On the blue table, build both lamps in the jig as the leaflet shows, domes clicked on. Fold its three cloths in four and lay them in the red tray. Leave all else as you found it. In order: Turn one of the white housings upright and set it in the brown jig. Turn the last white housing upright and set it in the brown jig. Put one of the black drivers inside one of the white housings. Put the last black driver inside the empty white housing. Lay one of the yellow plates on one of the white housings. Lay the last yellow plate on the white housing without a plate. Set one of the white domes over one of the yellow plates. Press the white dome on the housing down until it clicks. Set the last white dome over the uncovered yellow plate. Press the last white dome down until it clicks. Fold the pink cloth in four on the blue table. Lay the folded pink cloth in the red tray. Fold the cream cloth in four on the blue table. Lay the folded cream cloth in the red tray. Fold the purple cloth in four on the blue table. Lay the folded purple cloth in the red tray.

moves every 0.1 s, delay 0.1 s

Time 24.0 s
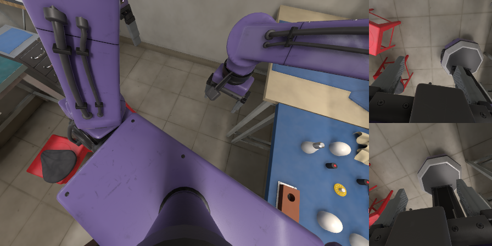C569 R532595307500600500583500444094e573506244 L447578365500600500583500444094e483503294 E534569

B574500499
B574500500
B572500500
B569500500
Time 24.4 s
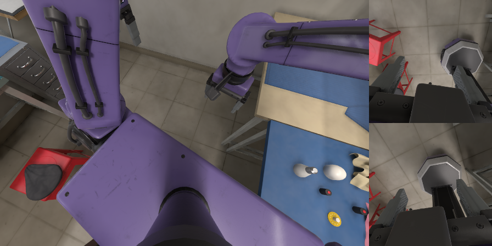C569 R532595307500600500583500444094e571506240 L447578365500600500583500444094e481503291 E534569

B564500500
B558500500
B551500500
B543500500
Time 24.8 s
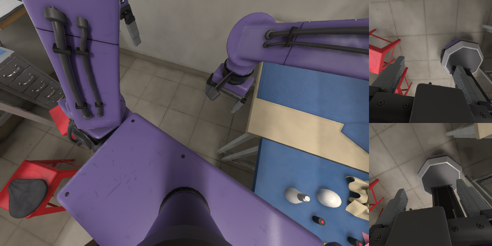C570 R532595307500600500583500444094e572506242 L447578365500600500583500444094e482503293 E534569

B533500500
B522500500
B511500499
B503500497
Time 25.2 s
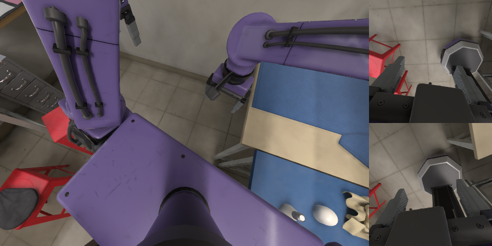C570 R532595307500600500583500444094e570506240 L447578365500600500583500444094e481503290 E534569

B499500492
B499500484
B500500475
L502500501 B500500466
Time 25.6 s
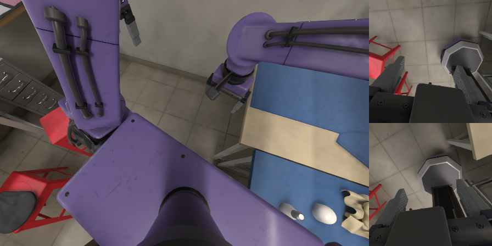C569 R532594307500600500583500444094e571506240 L447578365500600500583500444094e482503292 E534569

R502500500 B500500459
B500500452
B500500445
L501500500 B500500439
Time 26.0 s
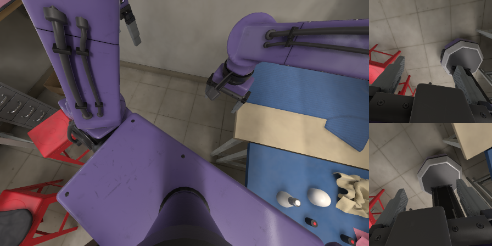C569 R532595307500600500583500444094e571506239 L447578365500600500583500444094e483503291 E534569

B500500433
R501500500 B500500428
B500500423
L501499499 B500500419
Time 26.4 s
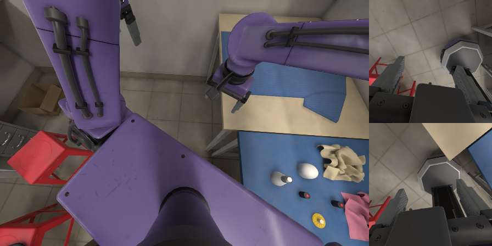C569 R532595307500600500583500444094e571506238 L447578365500600500583500444094e483503291 E534569

B500500415
B500500413
B500500411
L500500500 B500500410
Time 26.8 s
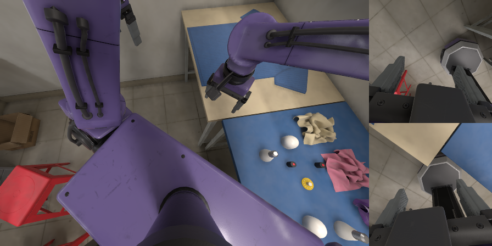C569 R532595307500600500583500444094e571506240 L447578365500600500583500444094e481503291 E534569

B500500409
B500500410
B500500411
B500500413
